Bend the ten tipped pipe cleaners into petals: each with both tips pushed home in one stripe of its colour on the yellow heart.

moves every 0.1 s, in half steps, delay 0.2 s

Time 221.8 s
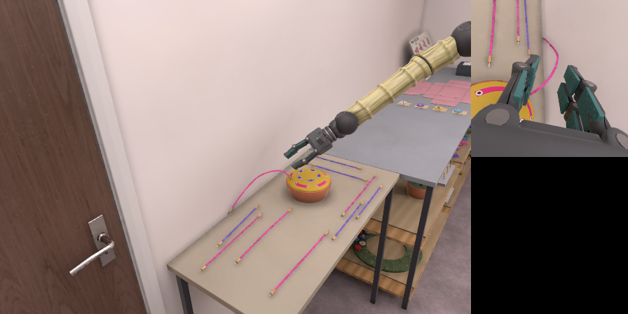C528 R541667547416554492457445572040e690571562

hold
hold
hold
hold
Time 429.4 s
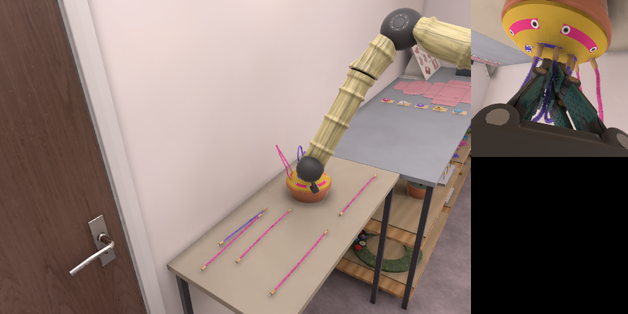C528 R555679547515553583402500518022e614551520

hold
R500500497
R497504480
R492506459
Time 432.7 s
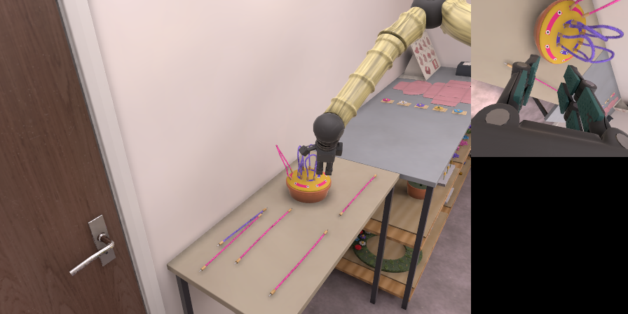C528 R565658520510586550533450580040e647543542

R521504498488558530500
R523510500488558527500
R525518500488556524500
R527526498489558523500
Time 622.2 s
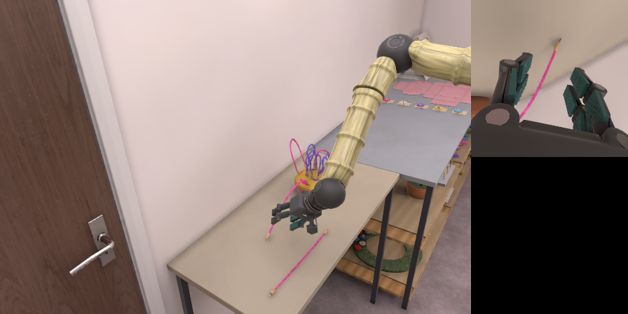C528 R525688488452573548414450491060e617570527

hold
hold
hold
hold
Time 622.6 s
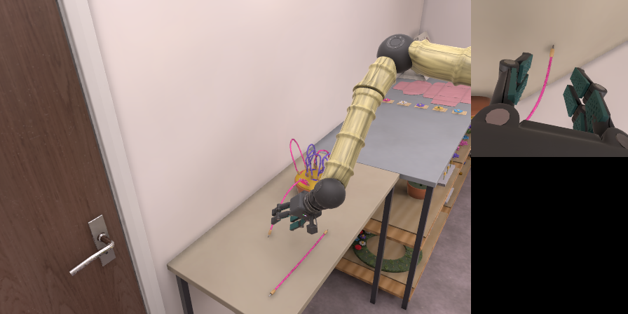C528 R525688488452573548414450491060e617570527

hold
hold
hold
hold
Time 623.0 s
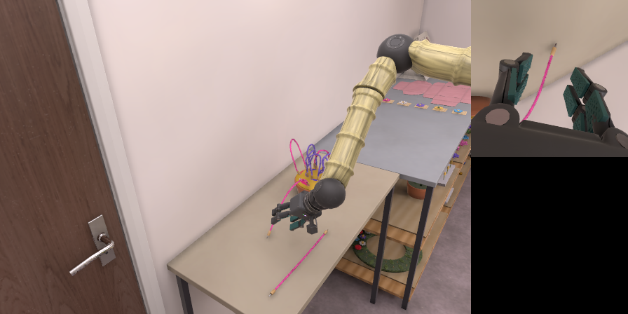C528 R525688488452573548414450491060e617570527

hold
hold
hold
hold
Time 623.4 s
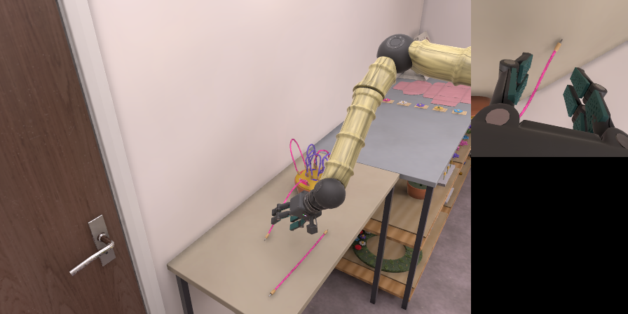C528 R525688488452573548414450491060e617570527

hold
hold
hold
hold
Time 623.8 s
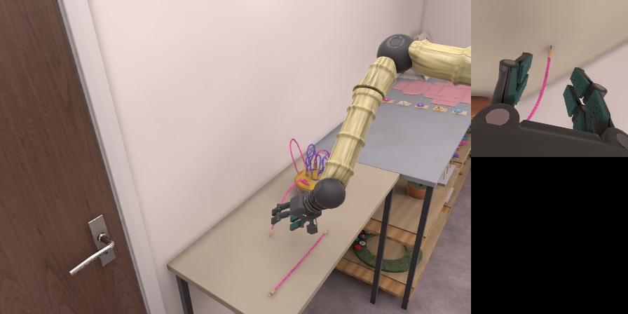C528 R525688488452573548414450491060e617570527

hold
hold
hold
hold
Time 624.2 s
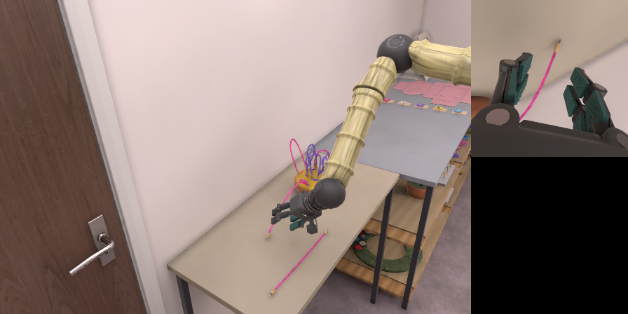C528 R525688488452573548414450491060e617570527

hold
hold
hold
hold
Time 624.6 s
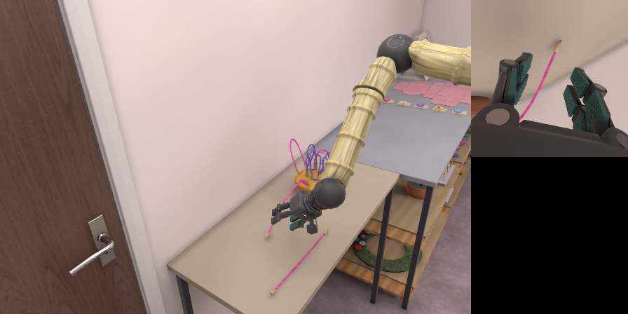C528 R525688488452573548414450491060e617570527

hold
hold
hold
hold
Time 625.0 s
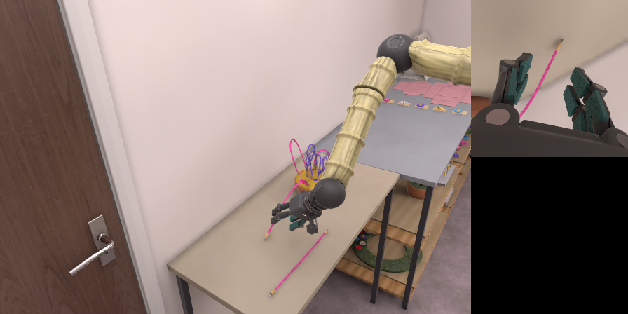C528 R525688488452573548414450491060e617570527

hold
hold
hold
hold
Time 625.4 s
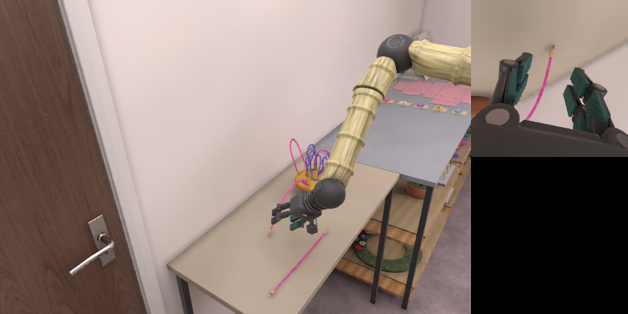C528 R525688488452573548414450491060e617570527

hold
hold
hold
hold
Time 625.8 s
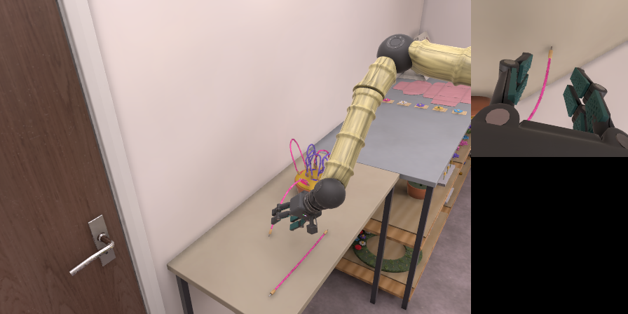C528 R525688488452573548414450491060e617570527

hold
hold
hold
hold
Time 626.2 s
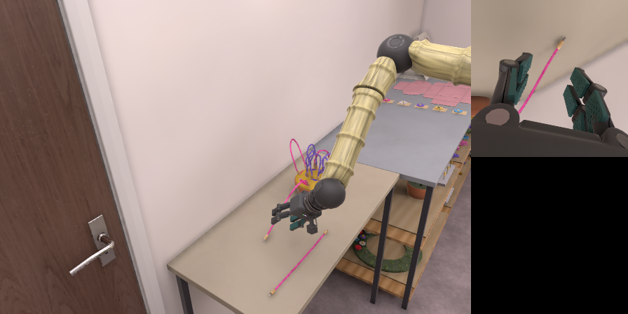C528 R525688488452573548414450491060e617570527

hold
hold
hold
hold
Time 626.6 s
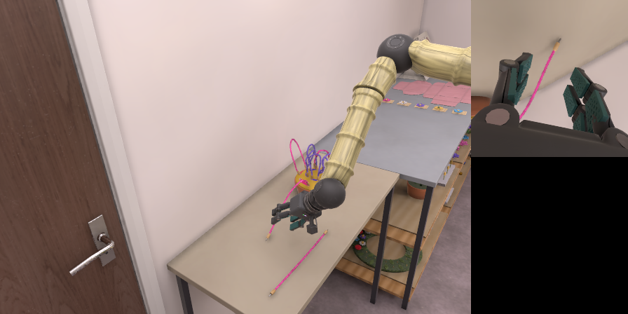C528 R525688488452573548414450491060e617570527

R500496517489512494500
R500492534477528486500
R499488550467540479500
R501488557460546475500e534508531
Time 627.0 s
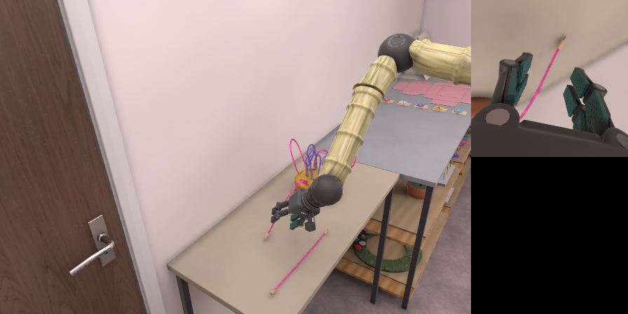C528 R525687493464582545411456509060e619570529

R502488555459546476500e536518532
R502494552464544479486e524530524
R500510542473534485500e517532517
R499528533482522490480e506538508
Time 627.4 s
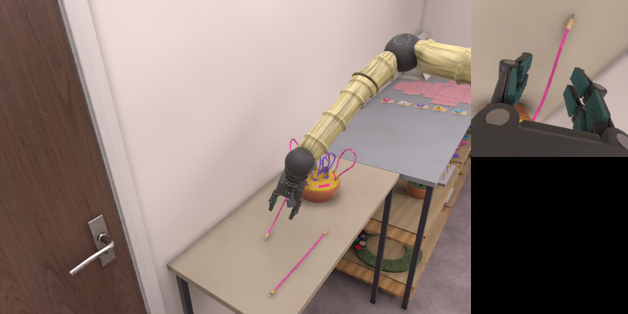C528 R526685503489595529414476546060e625573535

R499530518491510494500
R499526507
R499514501
hold
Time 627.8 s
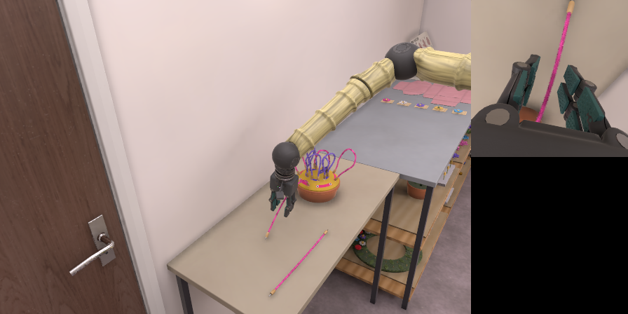C528 R525691508496598521419485556040e626579536

hold
hold
hold
hold
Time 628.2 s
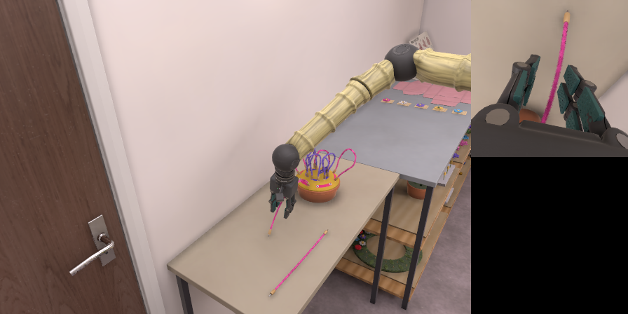C528 R525692508496598521418485556040e626580536

hold
hold
hold
hold
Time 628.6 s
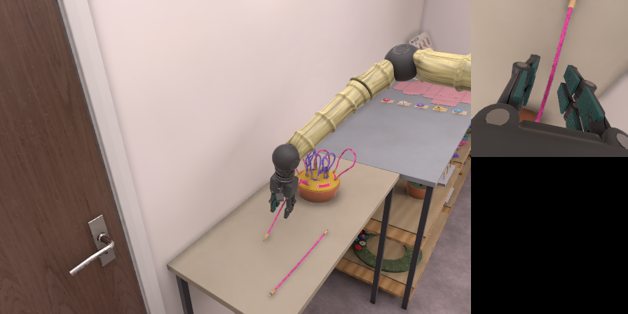C528 R525692508496598521418484556040e626580536

hold
hold
hold
hold
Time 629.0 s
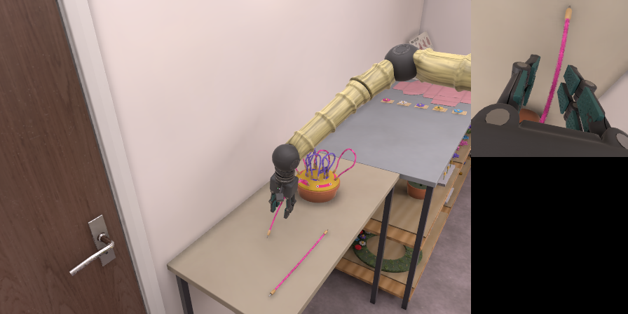C528 R525692508496598521418484556040e626580536

hold
hold
hold
hold
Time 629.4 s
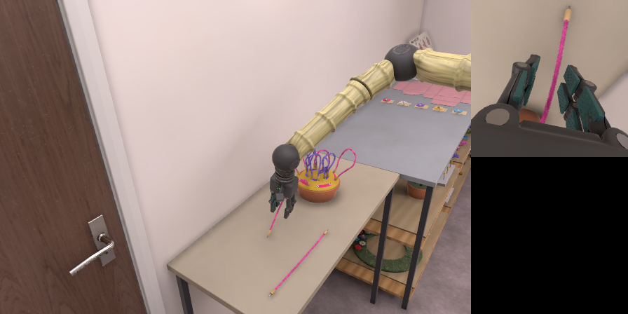C528 R525692508496598521418484556040e626580536

hold
hold
hold
hold
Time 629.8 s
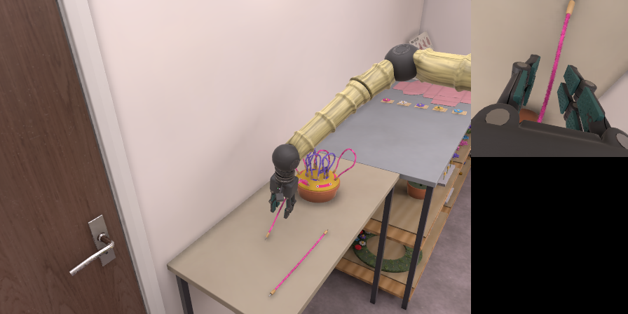C528 R525692508496598521418484556040e626580536

hold
hold
hold
hold
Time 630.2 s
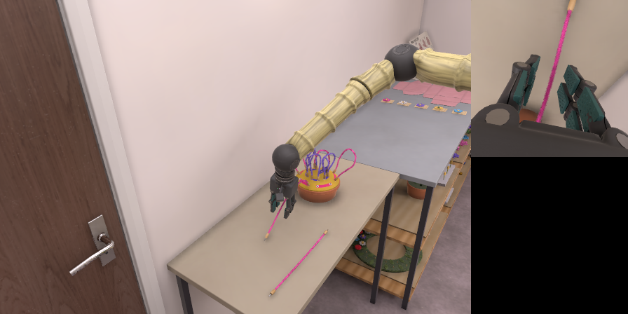C528 R525692508496598521418484556040e626580536

hold
hold
hold
hold
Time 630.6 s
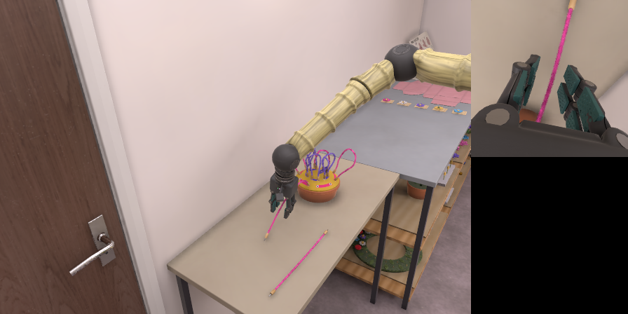C528 R525692508496598521418484556040e626580536

hold
hold
hold
hold
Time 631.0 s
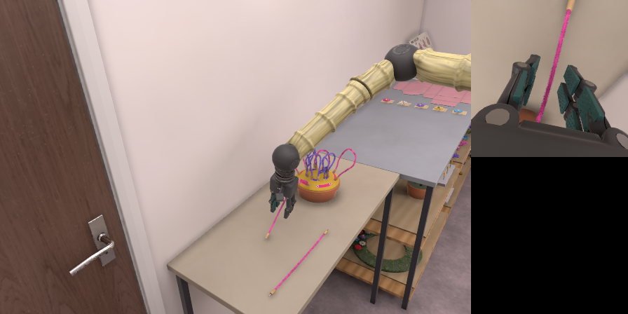C528 R525692508496598521418484556040e626580536

hold
hold
hold
hold
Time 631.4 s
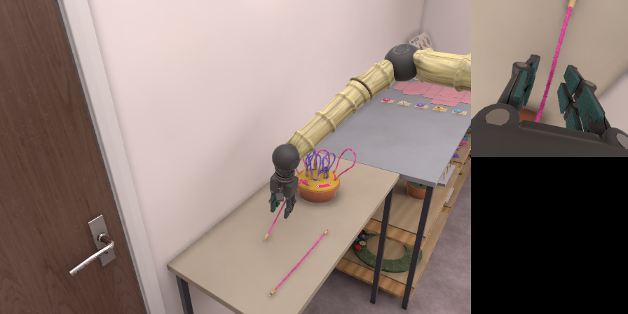C528 R525692508496598521418484556040e626580536

hold
hold
hold
hold
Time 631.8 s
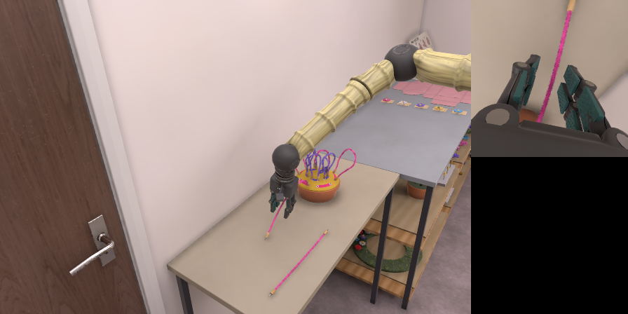C528 R525692508496598521418484556040e626580536

hold
hold
hold
hold
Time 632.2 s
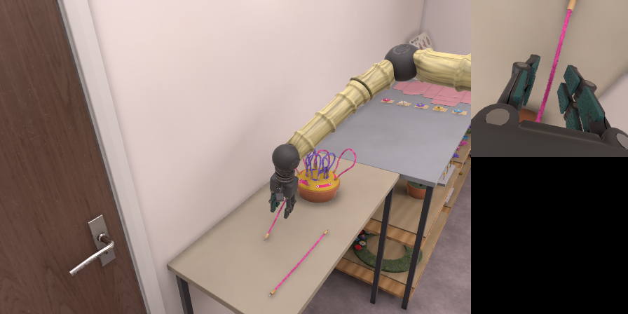C528 R525692508496598521418484556040e626580536

hold
hold
R496512499500502500488
R493524493501500499479
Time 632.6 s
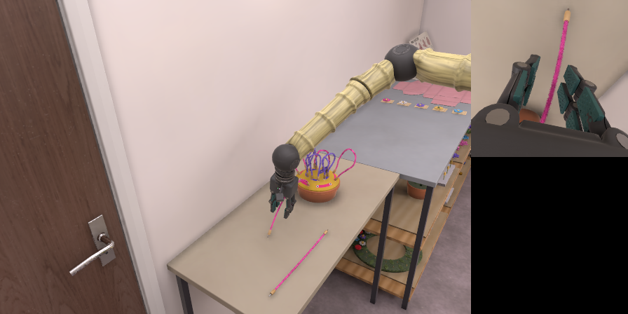C528 R525692508496598521418484556040e626580536

R496530482503492500500
R498526470503486500500
R497528463500486500500
R491530463497490500500
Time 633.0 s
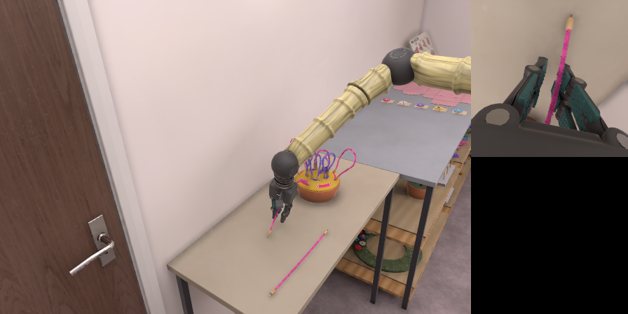C528 R524698505496597522416484551019e623583534

R488528472496494501500
R490520482494496503500
R496508490
hold
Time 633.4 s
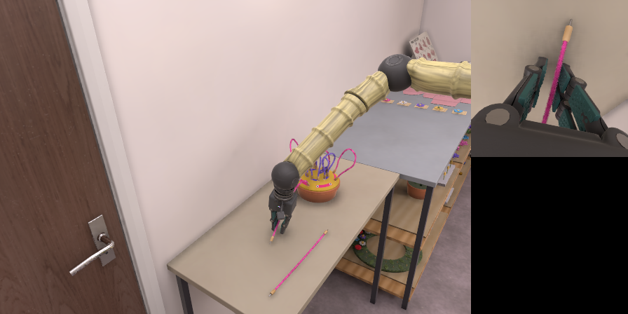C528 R522704498493598519413485547019e620587531

hold
R499500499
hold
hold
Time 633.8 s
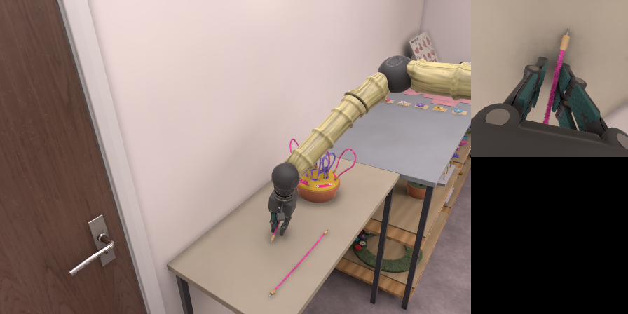C528 R522704498493598519413485547019e620587531

hold
hold
hold
hold
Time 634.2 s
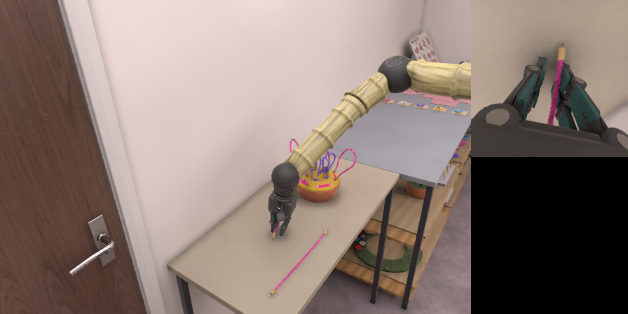C528 R522704498493598519413485547019e620587531

hold
hold
hold
hold
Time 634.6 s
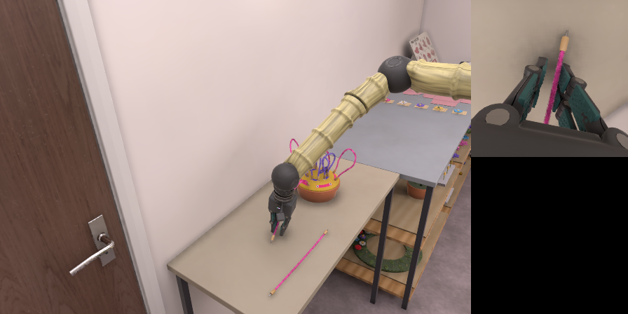C528 R522704498493598519413485547019e620587531

hold
hold
hold
hold
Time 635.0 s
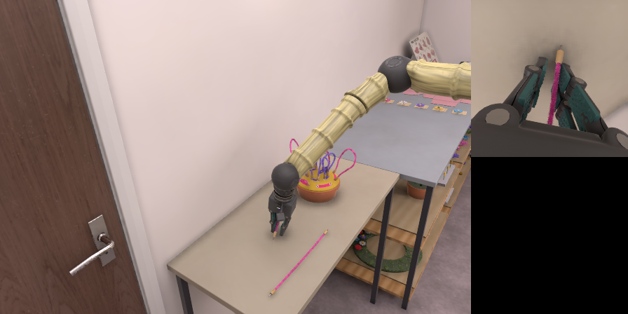C528 R522704498493598519413485547019e620587531

hold
R500500500500500500521
hold
hold
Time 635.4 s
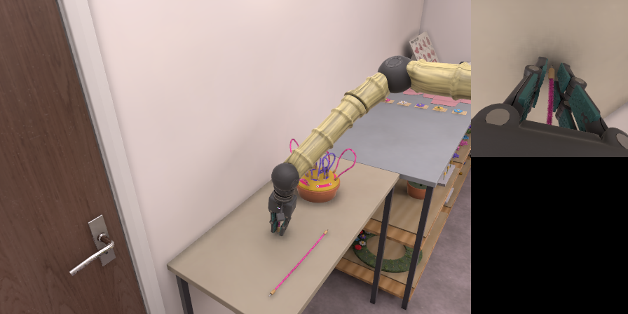C528 R522704498493598519413485547033e620587531

hold
R503490497501500501508
R504472493501496504500
R510454487506490508511
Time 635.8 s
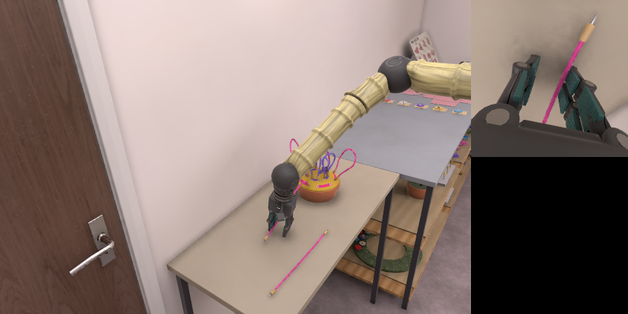C528 R522703498493598519413484547049e620587531

R517442486513482518500
R521444484516478524500
R521456484517476525500e531462522
R518470487514478522500
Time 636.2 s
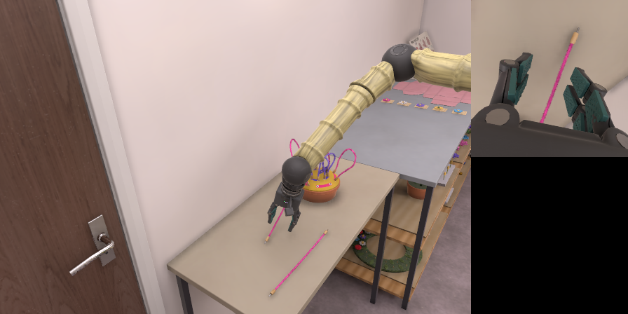C528 R525692495478594526411470534060e625576535

R511482491510484515500
R504490496506492508500
R503498497
R501500499
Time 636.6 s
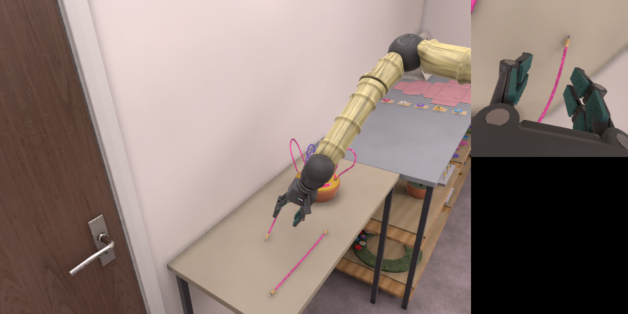C528 R528687493463588530412456520060e629572538

hold
hold
hold
hold
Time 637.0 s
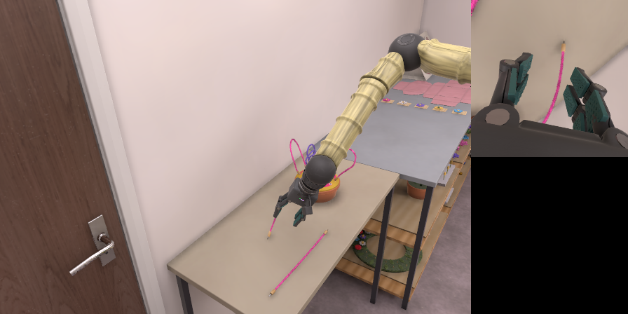C528 R528687493463588530412456520060e630572538

hold
hold
hold
hold
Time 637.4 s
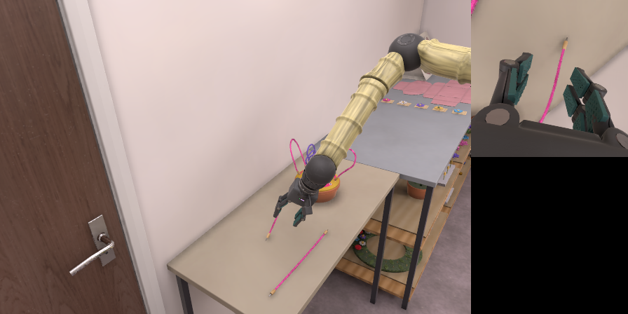C528 R528687493463588530412456520060e629572538

hold
hold
hold
hold
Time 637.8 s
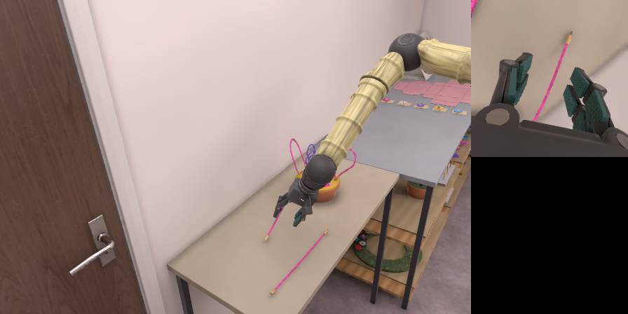C528 R528687493463588530412456520060e629572538

hold
hold
hold
hold
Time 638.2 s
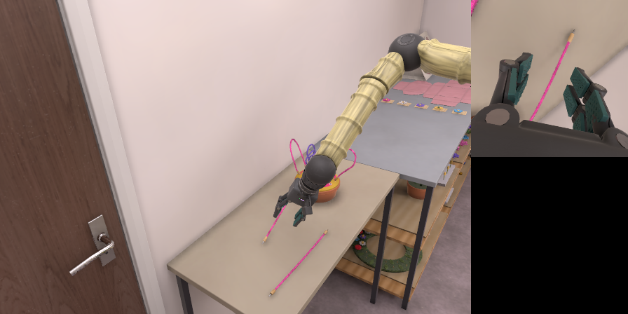C528 R528687493463588530412456520060e629572538

hold
hold
hold
hold
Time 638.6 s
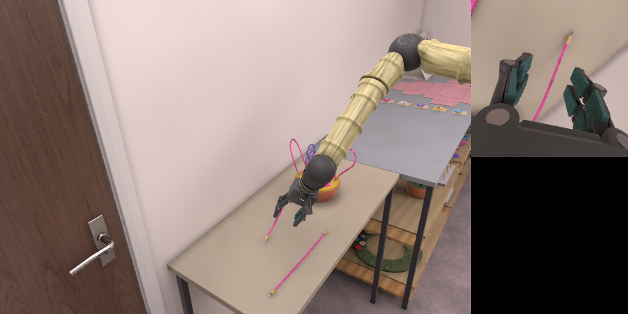C528 R528687493463588530412456520060e629572538

hold
hold
hold
hold
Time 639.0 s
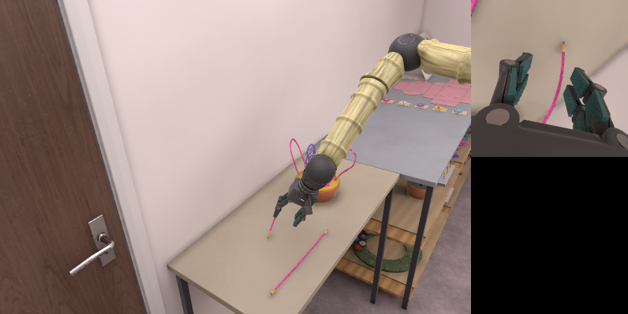C528 R528687493463588530412456520060e629572538

hold
hold
hold
hold
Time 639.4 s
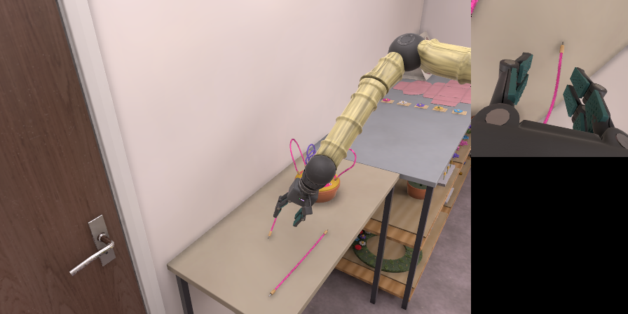C528 R528687493463588530412456520060e629572538

hold
hold
hold
hold
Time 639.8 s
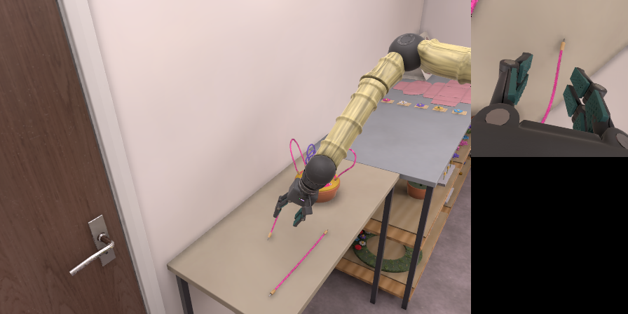C528 R528687493463588530412456520060e629572538

hold
hold
hold
hold
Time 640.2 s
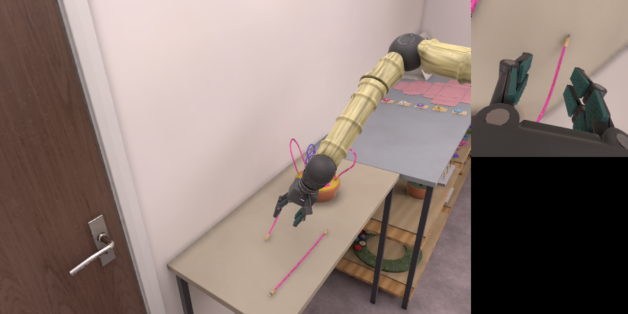C528 R528687493463588530412456520060e629572538

hold
hold
R496496518491512492500
R492492537480526483500
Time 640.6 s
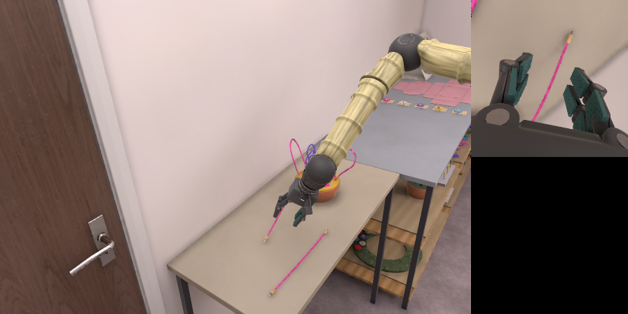C528 R528687493463588530412456520060e629572538

R489492548471534478500
R491498552470534476486
R491512544476528482500
R492528531484518487486
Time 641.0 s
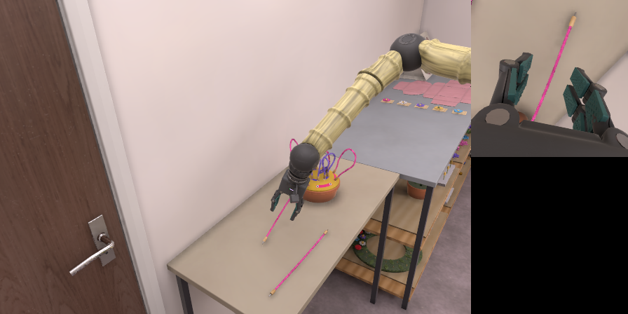C528 R526686502483597518415476547054e631574539

R493530516493508493500
R497524506
R499512501
R500504500501500501500
